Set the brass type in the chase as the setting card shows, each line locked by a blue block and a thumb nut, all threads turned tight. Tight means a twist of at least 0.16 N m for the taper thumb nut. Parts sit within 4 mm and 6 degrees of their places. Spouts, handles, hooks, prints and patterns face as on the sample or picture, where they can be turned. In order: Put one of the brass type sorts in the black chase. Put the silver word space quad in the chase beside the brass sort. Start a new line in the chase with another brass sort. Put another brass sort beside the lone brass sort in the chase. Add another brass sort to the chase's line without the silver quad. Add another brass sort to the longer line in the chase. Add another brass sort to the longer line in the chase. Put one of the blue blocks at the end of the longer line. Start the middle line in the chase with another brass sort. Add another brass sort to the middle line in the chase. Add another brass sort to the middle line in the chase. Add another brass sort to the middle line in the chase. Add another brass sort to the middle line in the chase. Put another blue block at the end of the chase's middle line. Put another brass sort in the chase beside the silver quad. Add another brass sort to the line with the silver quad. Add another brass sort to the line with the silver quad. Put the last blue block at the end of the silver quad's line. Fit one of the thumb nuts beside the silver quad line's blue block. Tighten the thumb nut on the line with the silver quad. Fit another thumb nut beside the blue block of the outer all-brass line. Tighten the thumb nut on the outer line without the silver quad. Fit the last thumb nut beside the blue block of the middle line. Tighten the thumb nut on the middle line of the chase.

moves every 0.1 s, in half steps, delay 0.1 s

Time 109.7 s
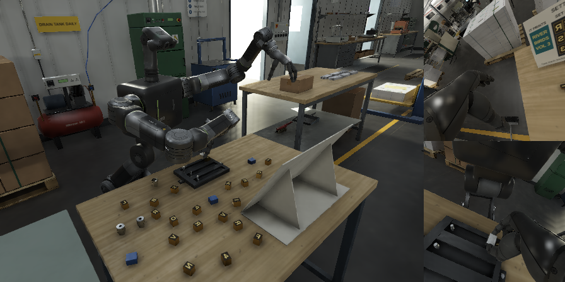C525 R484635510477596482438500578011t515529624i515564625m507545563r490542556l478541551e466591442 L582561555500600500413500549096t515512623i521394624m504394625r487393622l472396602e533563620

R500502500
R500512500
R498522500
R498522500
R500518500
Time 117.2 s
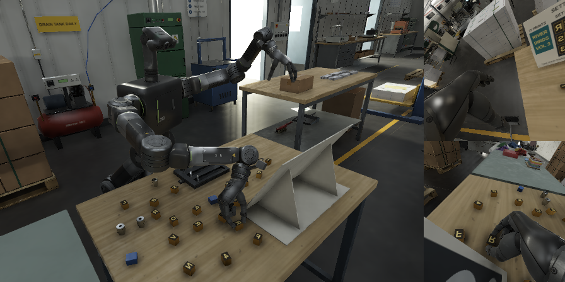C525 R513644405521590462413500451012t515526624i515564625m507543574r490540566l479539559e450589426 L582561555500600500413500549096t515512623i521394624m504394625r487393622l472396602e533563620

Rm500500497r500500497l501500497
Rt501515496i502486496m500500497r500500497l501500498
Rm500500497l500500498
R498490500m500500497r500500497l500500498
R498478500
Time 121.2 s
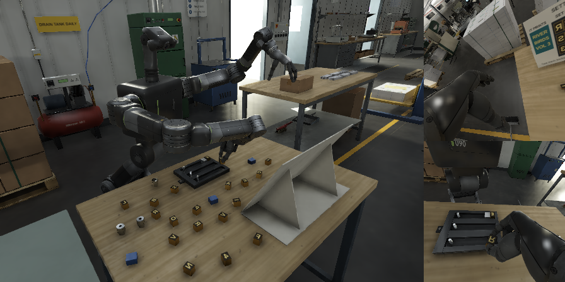C525 R505628487458590485466500594012t516527624i515563626m507545562r490543555l478542551e467580441 L582561555500600500413500549096t515512623i521394624m504394625r487393622l472396602e533563620

R494524526500462500500e527512544
R494528514500478500500e515514528
R496520506500490500500
hold
hold
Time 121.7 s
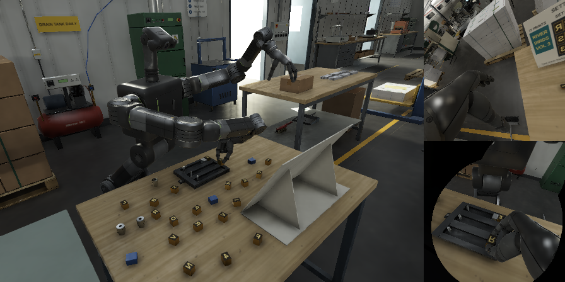C525 R505634493465590472438500578012t516527624i515563626m507545562r490543555l478542551e474582451 L582561555500600500413500549096t515512623i521394624m504394625r487393622l472396602e533563620

hold
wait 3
R496496498
Rt500514496
hold
hold
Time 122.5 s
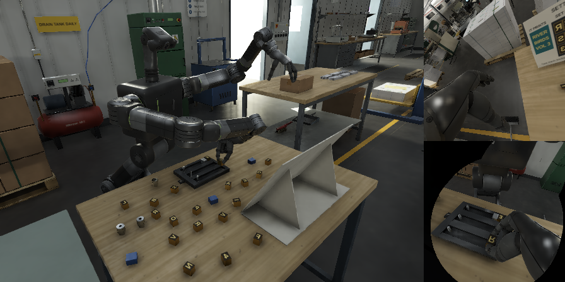C525 R505634493465590472438500578012t516527624i515563626m507545562r490543555l478542551e474582451 L582561555500600500413500549096t515512623i521394624m504394625r487393622l472396602e533563620

hold
Re504474504
Re508452508
Re508446512
Re508452514
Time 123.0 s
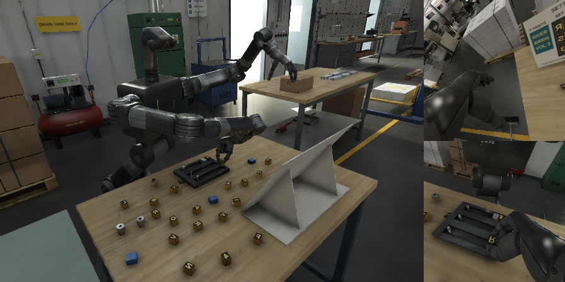C525 R505634493465589472438500578012t515528624i515563626m507545562r490543555l478542551e475574452 L582561555500600500413500549096t515512623i521394624m504394625r487393622l472396602e533563620

Re508450518
Re508452522
Re508454526
Rt502514497e506460526
hold
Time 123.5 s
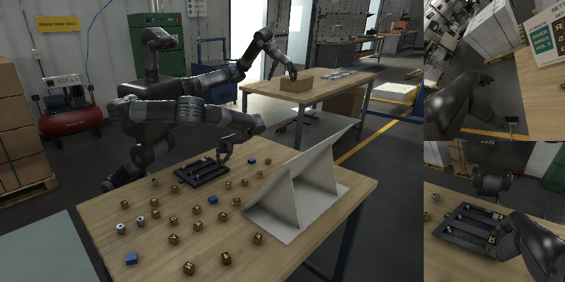C525 R505634493465589472438500578012t515528624i515563626m507545562r490543555l478542551e477564457 L582561555500600500413500549096t515512623i521394624m504394625r487393622l472396602e533563620

hold
hold
R498504500502498500500
R496508504502496500500e504520500
R496516504e502528496
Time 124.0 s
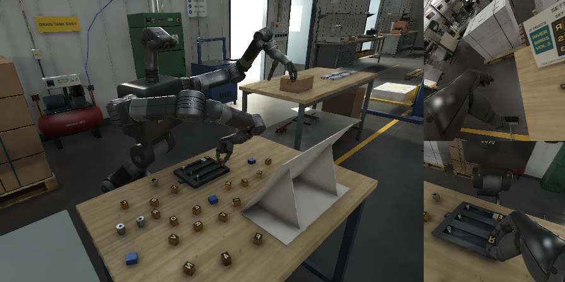C525 R505635493465590473437500578012t515527624i515563626m507545562r490543555l478542551e477562458 L582561555500600500413500549096t515512623i521394624m504394625r487393622l472396602e533563620

R498522500e502536494
R500522500e502532498
R500518500e502526500
R500514502e502522502
R498510502e500518500
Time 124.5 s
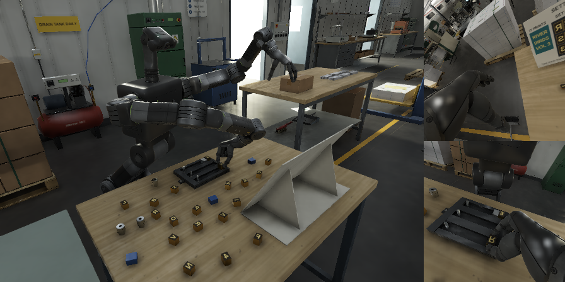C525 R505640493466590472436499577012t515527624i515563626m507545562r490543555l478542551e478569457 L582561555500600500413500549096t515512623i521394624m504394625r487393622l472396602e533563620

R498502500e500512500
hold
hold
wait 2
Rt501507498i501493498
Rt500499500i500499500e500510498
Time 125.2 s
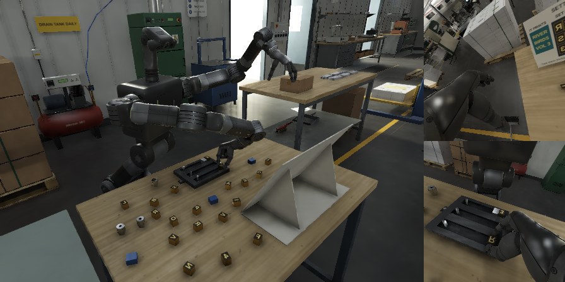C525 R505642494466590472436499577012t515527624i515563626m507545562r490543555l478542551e477572457 L582561555500600500413500549096t515512623i521394624m504394625r487393622l472396602e533563620

Ri500501500
Rt500499500i500502500
Rt500498500i500502500
R498496500t500497500i500502500
R496486500t500491500i500509500m500499504r500498504l500499503
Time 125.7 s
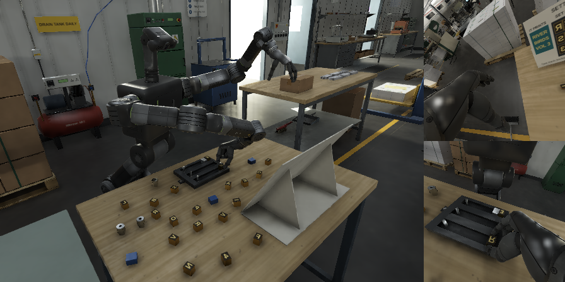C525 R505642494466590472436499577016t515525624i515566626m507545562r490543555l478542551e477573456 L582561555500600500413500549096t515512623i521394624m504394625r487393622l472396602e533563620

R498474498500500498500t500493500i500508500m500498507e496496492
R504464490502502496500t500497500m500498507r500498507l501498506
R510462480504506494500t500501500m499500506r500500504l500499503
R521470464508512488500m499500505r500500504l500500503
R531486449512516482500l500500502
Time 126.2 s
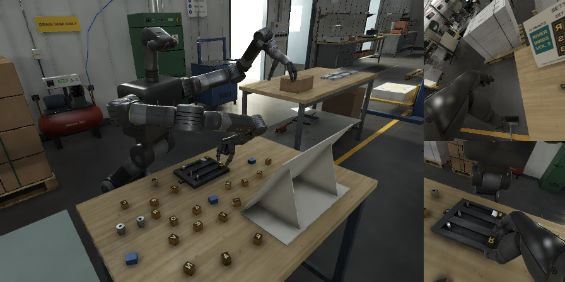C525 R507634491468592475439500579025t515519624i515574626m506543571r490541562l478540556e476570453 L582561555500600500413500549096t515512623i521394624m504394625r487393622l472396602e533563620

R543494433516520476500m500500502r500500502e475500460
R547498425517524472500i500499499r500500502e475502460
R549496421515524470500l501500501e471506459
R545498427515522472500r500499501e475510468
R539504437512520476500
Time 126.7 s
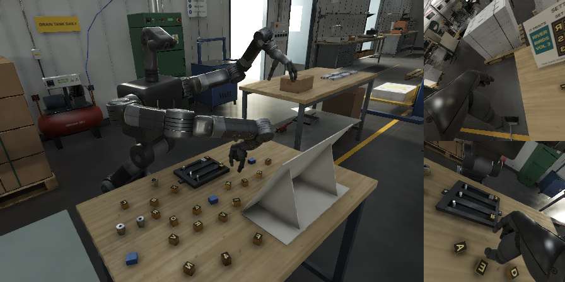C525 R520634473488599493456501590024t515520624i515574625m506543574r490541565l479540559e468570442 L582561555500600500413500549096t515512623i521394624m504394625r487393622l472396602e533563620

R531508453508516480500l500499501
R519514470504510486500
R508516484500504492500
R502510494
hold
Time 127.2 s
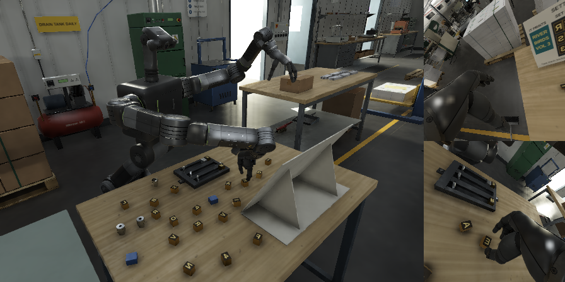C525 R527637464500600499466501594024t515520624i515574625m506543574r490540566l479539560e465574438 L582561555500600500413500549096t515512623i521394624m504394625r487393622l472396602e533563620

hold
R496498500
R496500500t500503500i500499500
R496512500502500500500t500505500i500496500
R496524500504498500500
R498528500t500504500
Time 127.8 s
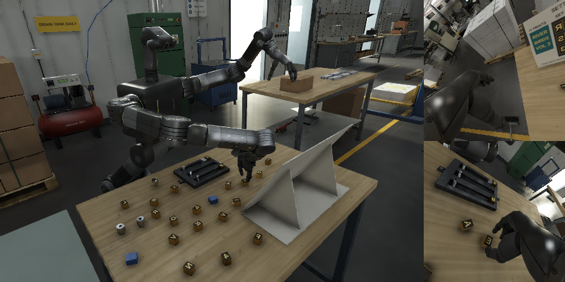C525 R527640464500600500465500594018t515524624i515571625m506543574r490540566l479539560e465576438 L582561555500600500413500549096t515512623i521394624m504394625r487393622l472396602e533563620

R498522500t500504500i500496500
R496512500t500504500
Rt500504500i500497500
R498498500t500499500i500496500
R498498500
Rt500503499i500498499
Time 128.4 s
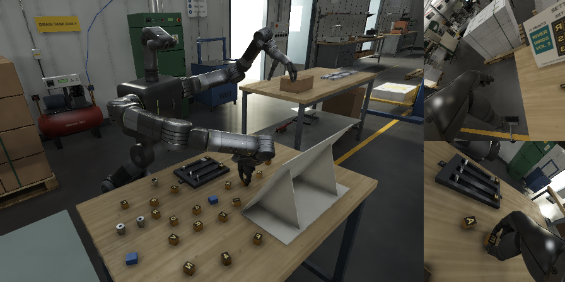C525 R527644464500600501465499594013t515527624i516567625m506543574r490540566l479539560e465579439 L582561555500600500413500549096t515512623i521394624m504394625r487393622l472396602e533563620

Rt500510498i500494498m500500498r500500498l500501498
Rt501515496i501489497m500500497r500500497l501500497
Ri502488497m500500497l501500497
R496496500t501513497i502487497m500500497r500500497l501501497
R498484500i502487496m500500497r500500497l501500497
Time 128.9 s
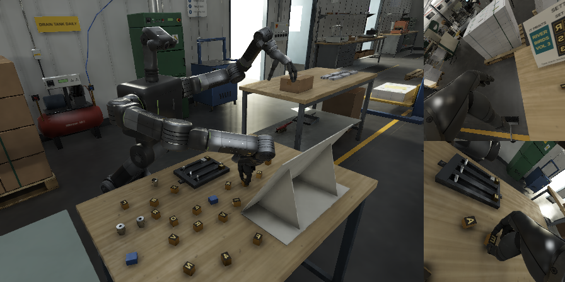C525 R527644464500600501465499594010t515530624i516566625m506544571r490540563l479539557e465579439 L582561555500600500413500549096t515512623i521394624m504394625r487393622l472396602e533563620

R498468500500502500500m500500497r500500497l500500498e500476498
R494448502500510500500m500500497r500500497l500500498
R490438506500522500500
R484440512500540500500i501488497m500500497r499501497l500501498
R478452518500558500500e435462447
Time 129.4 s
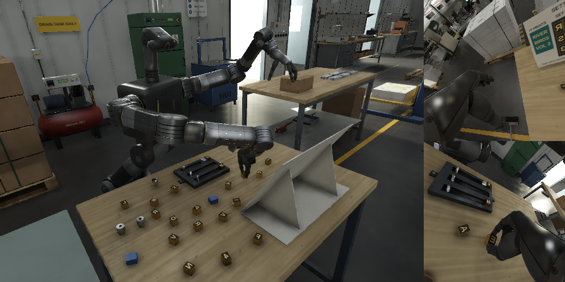C525 R526633465500600500476500597010t515529624i516565625m506544567r491540559l479540553e462572435 L582561555500600500413500549096t515512623i521394624m504394625r487393622l472396602e533563620

R472470521500572498500e427460445
R470486525500582500500m500501498r500501499l500501499e419460449
R470498525500586500500e425456461
R470498525500586500500e440440477
R474496526500578500500r500502499e458426497
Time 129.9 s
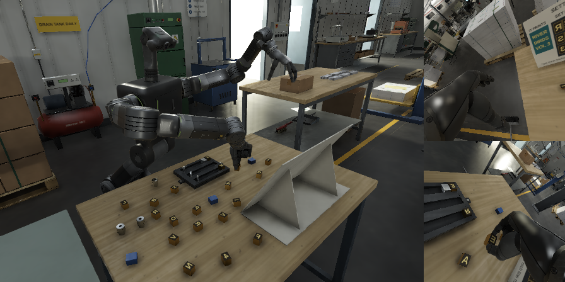C525 R519628471500600499545501589010t515529624i515565625m506545563r490541557l478541551e443561422 L582561555500600500413500549096t515512623i521394624m504394625r487393622l472396602e533563620

R476498524502568500500e482408522
R480498520502558498500e499398542
R486494514500542498500e509412548
R490498512500528500500e517430550
R492498506502522500500e519438552
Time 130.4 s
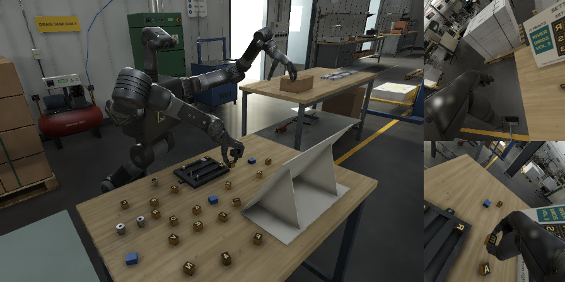C525 R514628476500600499585500553010t515529624i515565625m506545563r490543556l478541551e440534431 L582561555500600500413500549096t515512623i521394624m504394625r487393622l472396602e533563620

R490498504500522500500e511458538
R490498506500522500500e504478520
R490498506500522500500e502492508
R490496506500522500500e496508492
R488496510500528500500e491536468
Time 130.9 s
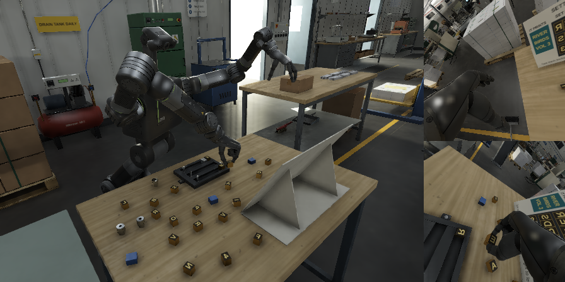C525 R512628478500600499593500537010t515529624i515565625m506545563r490543556l478541551e441528437 L582561555500600500413500549096t515512623i521394624m504394625r487393622l472396602e533563620

R482500516500550502500e495552460
R478498520500570500500e511554470
R474496524500582498500e534544495
R472494525500586498500e556520525
R469498527500586500500e571504551
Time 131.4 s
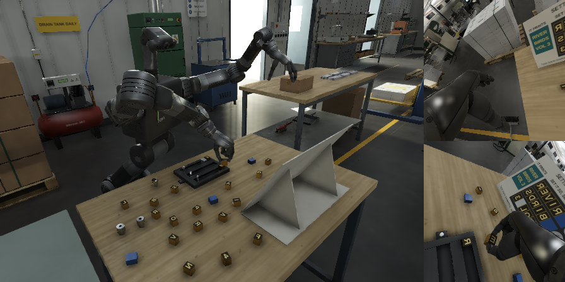C525 R507628483500600500598500482010t515529624i515565625m506545563r490543556l478541551e443539430 L582561555500600500413500549096t515512623i521394624m504394625r487393622l472396602e533563620

R472500525500584500500e575496567
R474510522500572502500e567502563
R478520516498558502500
R484528510498538502500e546536527
R490528506500522500500e530548505
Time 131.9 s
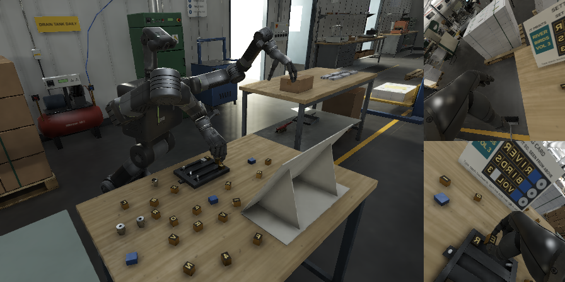C525 R501631489500600500568500426010t515529624i515565625m506545563r490543556l478541551e460540444 L582561555500600500413500549096t515512623i521394624m504394625r487393622l472396602e533563620

R494518500e514534496
hold
R498496500
hold
hold
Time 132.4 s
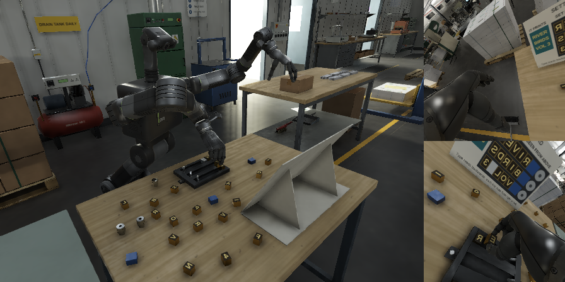C525 R500634489500600500563500422010t515529624i515565625m506545563r490543556l478541551e464547444 L582561555500600500413500549096t515512623i521394624m504394625r487393622l472396602e533563620

hold
R498502500500498500500
R498508500500496500500
R498516500
R498522500e508532492
R498522500e506538490
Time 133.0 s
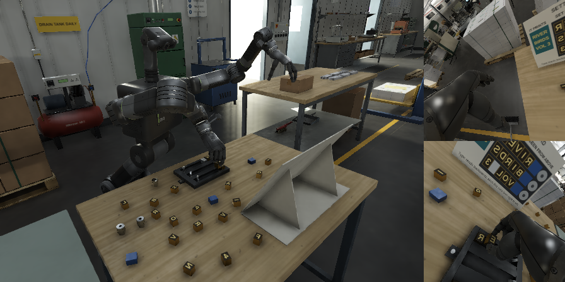C525 R501637490500600500564500423010t515529624i515565625m506545563r490543556l478541551e465551444 L582561555500600500413500549096t515512623i521394624m504394625r487393622l472396602e533563620

R500518500e506534492
R500514502e506518498
R498512500e506512504
R498504500
hold
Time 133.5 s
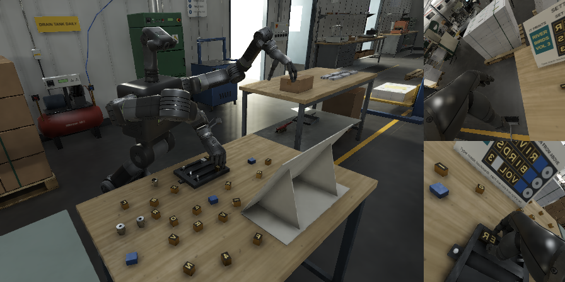C525 R501642490500600500564500423011t515529624i515565625m506545563r490543556l478541551e466556443 L582561555500600500413500549096t515512623i521394624m504394625r487393622l472396602e533563620

hold
Rt500510497i502491497
Rt500503499i501497499
Rt500499500i500501500
Rt500499500i499501500
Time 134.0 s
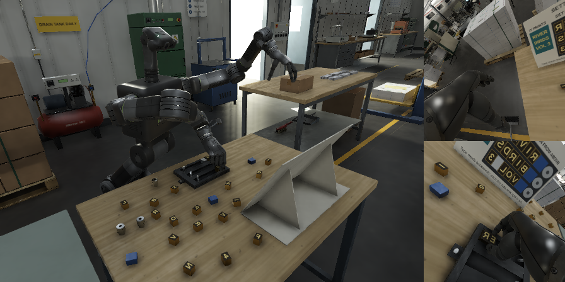C525 R501642490500600500564500423011t515529624i516565625m506545563r490543556l478541551e466556443 L582561555500600500413500549096t515512623i521394624m504394625r487393622l472396602e533563620

Rt500499500i499502500
R498496500t500498500i500502500
R498484500t500494500i500506500m500500502r500499501l500499501
R498472496t500493500i500506500m500499506r500499502l500499504
R498458484500498500500m500500506r500498506l500499503
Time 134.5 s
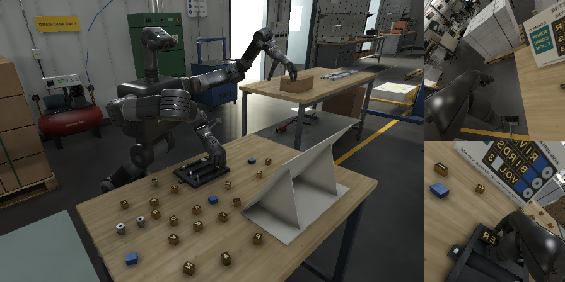C525 R501641490500600500564500423017t515525624i515569625m506545563r490543556l478541551e466555443 L582561555500600500413500549096t515512623i521394624m504394625r487393622l472396602e533563620

R497452466m500500506r500499504l501499506
R497462440500496500500m500500505l501499504
R500476416500494500500m500499504r500498503l501499504e425482437
R500490396502492500500m500500502r500498503e411490434
R500496384500492500500m500500502r500499503
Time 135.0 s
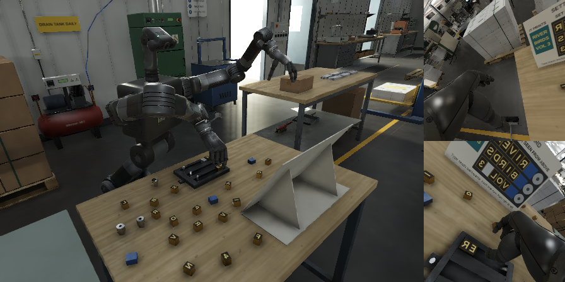C525 R501631478499600500566500425024t515520624i515574625m506544573r490540562l479539558e453549433 L582561555500600500413500549096t515512623i521394624m504394625r487393622l472396602e533563620

R500498378500490498500m500500501
R500498378500490498500r500501501
R500498378500492500500r500501501e399532452
R500498378498492500500r500501501e411534464
R500500380498492500500e419544471
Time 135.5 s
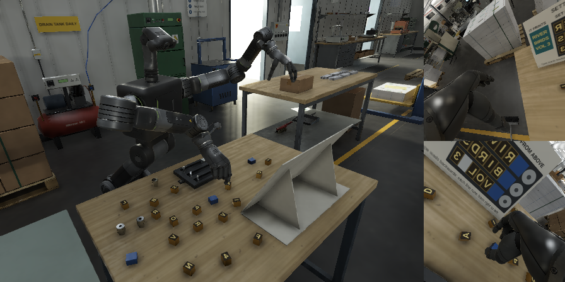C525 R502631446500600501572501431024t515520624i515574625m506543574r490540565l479539559e426553417 L582561555500600500413500549096t515512623i521394624m504394625r487393622l472396602e533563620

R498500386500492500500
R498510402500492498500
R499520422498494498500
R499528452498496500500
R500526476
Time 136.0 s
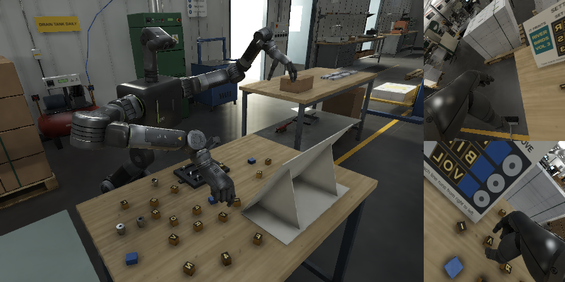C525 R502634418500600501577501436024t515520624i515574625m506543574r490540566l479539559e410561412 L582561555500600500413500549096t515512623i521394624m504394625r487393622l472396602e533563620

R500514492
hold
hold
hold
hold
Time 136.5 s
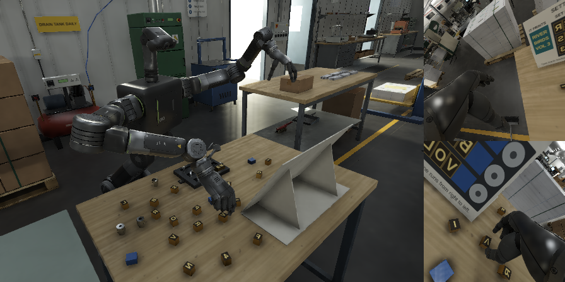C525 R502637414500600500578500437024t515520624i515574625m506543574r490540566l479539559e410563412 L582561555500600500413500549096t515512623i521394624m504394625r487393622l472396602e533563620

hold
R500498502
hold
R500498502
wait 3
R498510500t500505500i500496500
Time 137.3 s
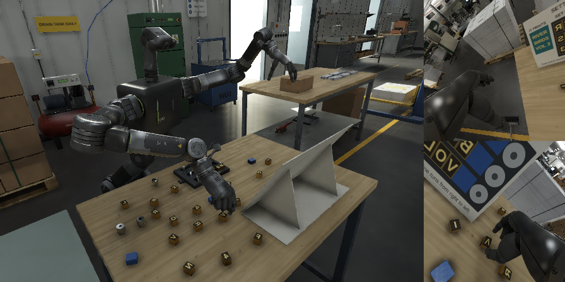C525 R502637414500600500578500437024t515520624i515574625m506543574r490540566l479539559e410563412 L582561555500600500413500549096t515512623i521394624m504394625r487393622l472396602e533563620

R496524500
R496528500t500505500i500496500
R498522502t500504500i500496500
R498512502500500498500t500504500i500496500
Rt500504500i500496500
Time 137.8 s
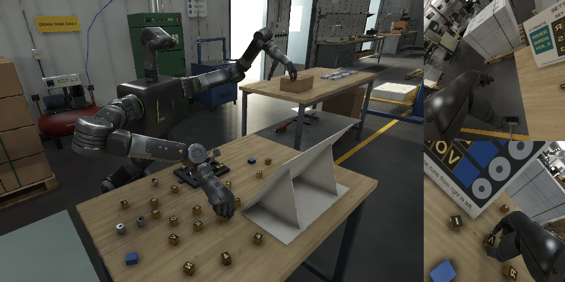C525 R502643414500600500578500437016t515525624i515569625m506543574r490540566l479539559e411566412 L582561555500600500413500549096t515512623i521394624m504394625r487393622l472396602e533563620

R498498500t500504500i500496500
Rt500499500i500496500
Rt500504499
Rt501509498i501492498m500500498r500500498l500501498
Rt502516496i502488496m500500497r500500497l501500497
Ri502488496m500500497l501500497
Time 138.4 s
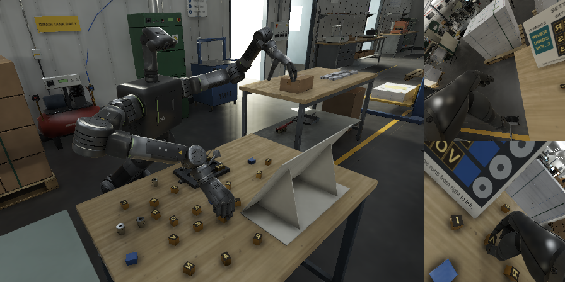C525 R502644414500600500578500437011t515528624i515565625m507543573r490540565l479539558e411566411 L582561555500600500413500549096t515512623i521394624m504394625r487393622l472396602e533563620

R498494500t501516496i502486496m500500497r500500497l501500497
R498484500m500500497r500500497
R498470502m500500497l500500498e498482502
R498452508500492500500t501514496m500500497r499500497l500500498
R498440518500482500500
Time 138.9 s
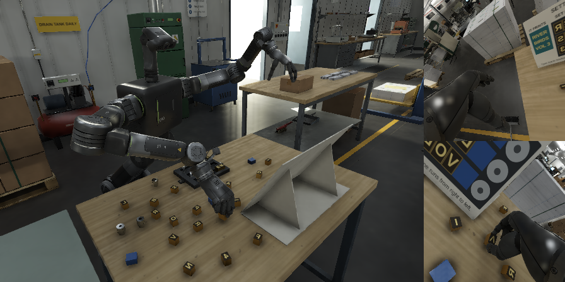C525 R502638415500600500579500439010t515530624i515566625m507544568r490540560l479539554e409563412 L582561555500600500413500549096t515512623i521394624m504394625r487393622l472396602e533563620

R495442532500466500500m500500497r500501497l500501498
R495450544500450500500
R495468556500434500500m500500497
R493486566500422500500m500501498r499501499l500501499e484494502
R493496570500418500500
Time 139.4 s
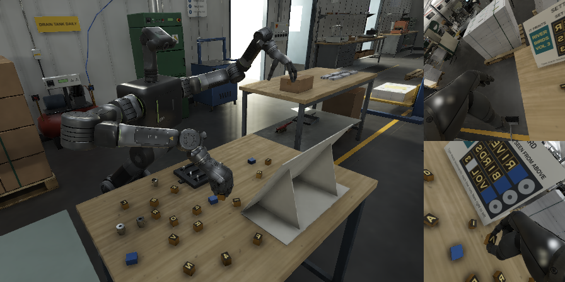C525 R501628428500600500599500484010t515530624i515566625m507544564r490541557l479541552e403561412 L582561555500600500413500549096t515512623i521394624m504394625r487393622l472396602e533563620

R495496570500418500500
R495498568502420500500r500502499l500501499
R493498570502418500500
R493498570500418500500
R493498570500416500500e548516501
